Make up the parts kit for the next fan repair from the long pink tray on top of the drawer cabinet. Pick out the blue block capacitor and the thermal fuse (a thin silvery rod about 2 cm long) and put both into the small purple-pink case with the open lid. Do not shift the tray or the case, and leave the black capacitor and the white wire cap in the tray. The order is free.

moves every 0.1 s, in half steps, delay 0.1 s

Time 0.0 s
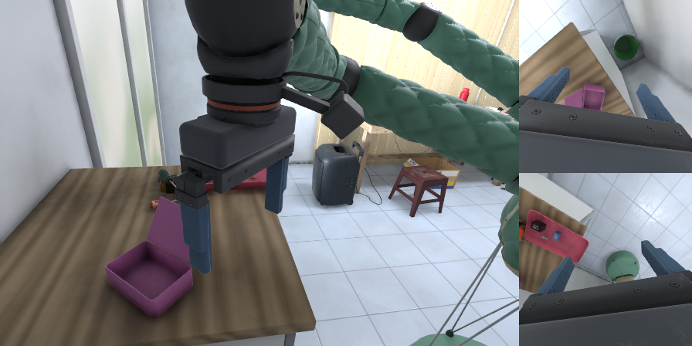C527 R513526505500600500559500581110e638490524 L496549314500600500441500420110e548524423

R504498500 L504496500
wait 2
L502498502
Re481510494 Le498508504
hold
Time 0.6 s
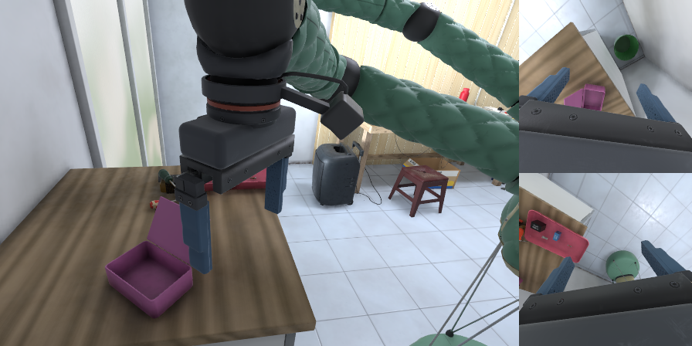C527 R513526505500600500559500581110e638490524 L496549314500600500441500420110e548524423

R506498501e482506498 L504496500e498504504
Re482506498 Le499506506
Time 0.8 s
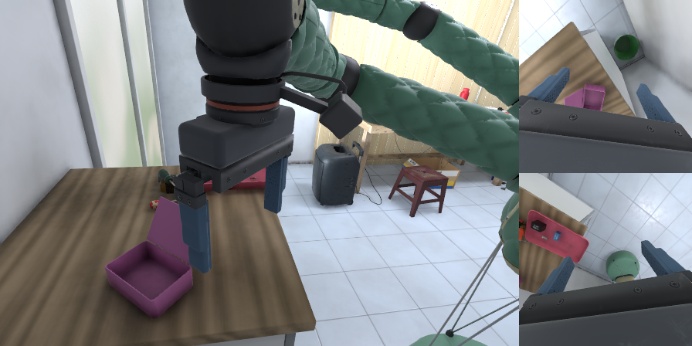C527 R513526505500600500559500581110e638489524 L496549314500600500441500420110e548524424

Re482502498 Le499502506
Re480506496 Le499504506
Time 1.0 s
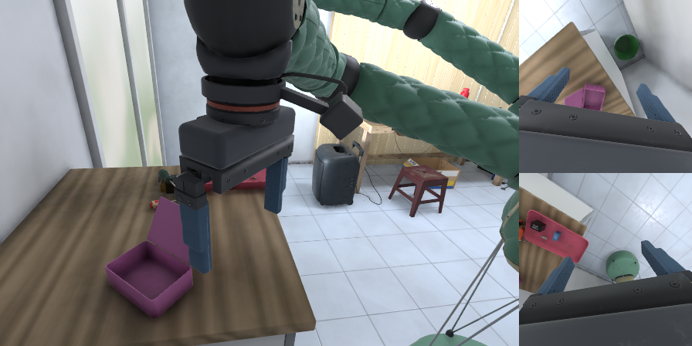C527 R513526505500600500559500581110e639488525 L496549314500600500441500420110e548523424

Re480504496 Le499502506
Re480500498 L504496500e499502506
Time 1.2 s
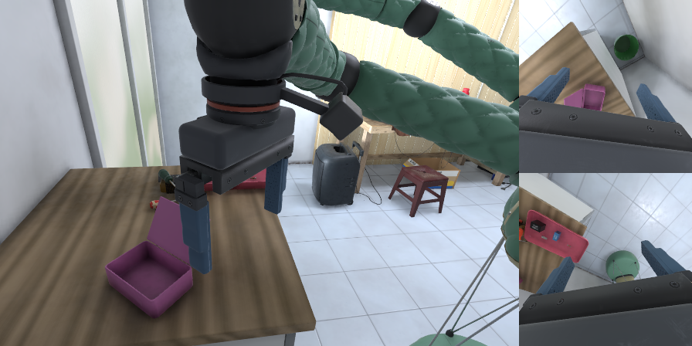C527 R513526505500600500559500581110e639487526 L496550314500600500441500420110e547522424

Re482498500 Le499500506
Re482498500 Le499500506
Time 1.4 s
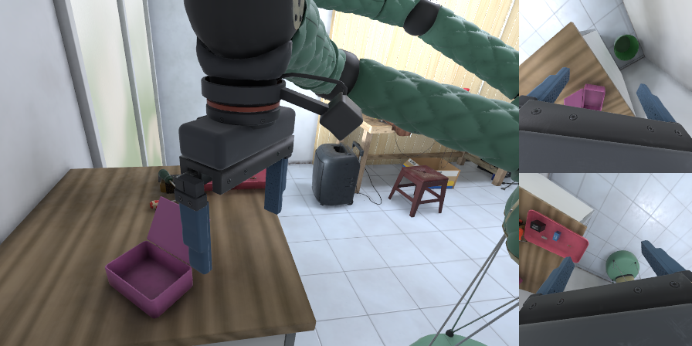C527 R513526505500600500559500581110e639485527 L496549314500600500441500419110e547521425

Re480498500 Le499500506
Re480496500 Le499498508
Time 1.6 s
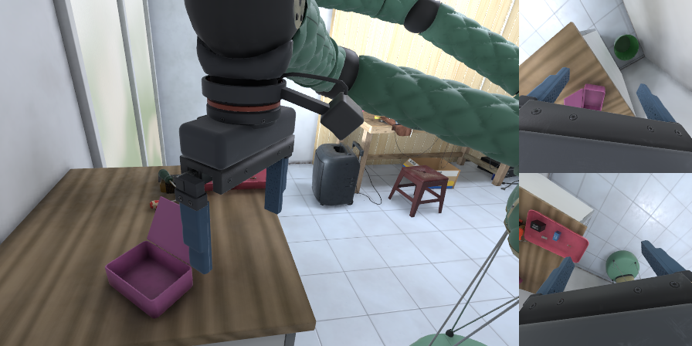C527 R513526505500600500559500581110e639483528 L496549314500600500441500420110e547520425

Re480496500 Le499496508
Re480496500 Le499494508
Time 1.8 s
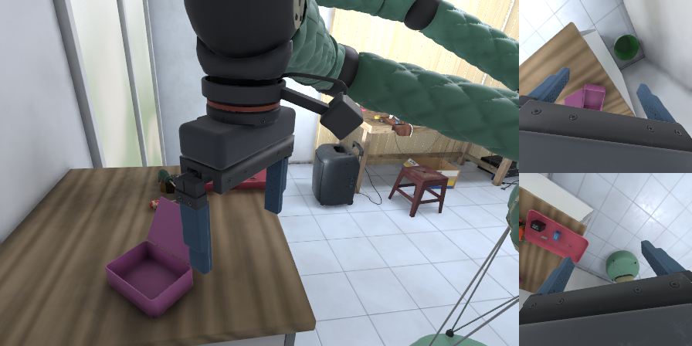C527 R513526505500600500559500581110e639481529 L496550314500600500441500420110e547518425

R504498500e480494500 Le501494508
Re480492500 Le499496508
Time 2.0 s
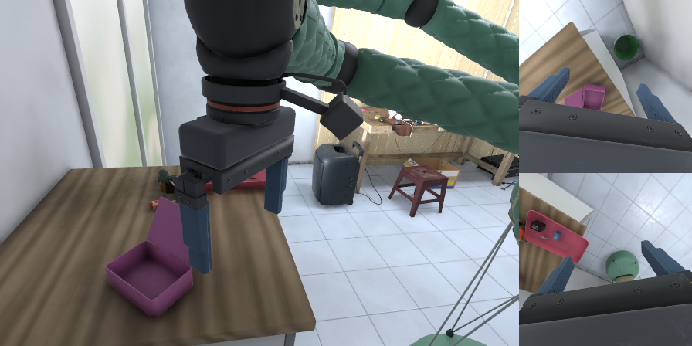C527 R513526505500600500559500581110e639479530 L496549314500600500441500420110e547516426

Re480490500 Le501494508
Re480492500 Le501492508
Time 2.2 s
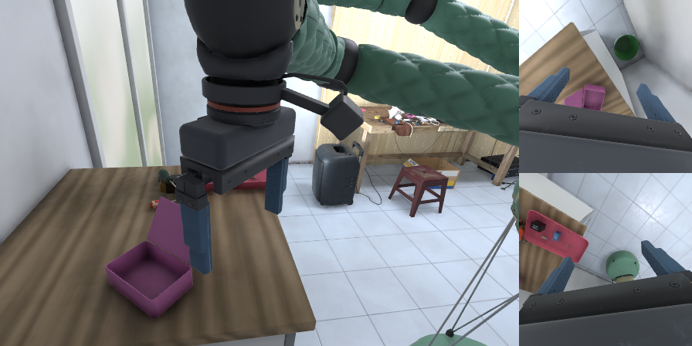C527 R513526505500600500559500581110e639476531 L496549314500600500441500420110e547515426

Re480494500 Le501492506
Re480494500 Le501494506
